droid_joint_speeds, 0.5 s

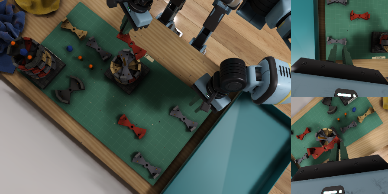R joints 146 17 -86 114 94 -103 -63, 439 -48 226, 39 -16 -91, -37 -93 0, 7. L joints 140 69 -94 128 -95 80 49, 481 287 161, 42 -9 -90, -20 -98 1, 18. Torso joints 347. Base. Camera 689 250 1080, -14 -12 -98, -63 77 -1

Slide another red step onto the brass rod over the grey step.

[-0.01, -0.09, -0.02, -0.12, -0.03, 0.00, -0.01, 1.00, 0.00, 0.00, 0.00, 0.00, 0.00, 0.00, 0.00, 0.84, 0.000, 0.000, 0.000, 0.000]
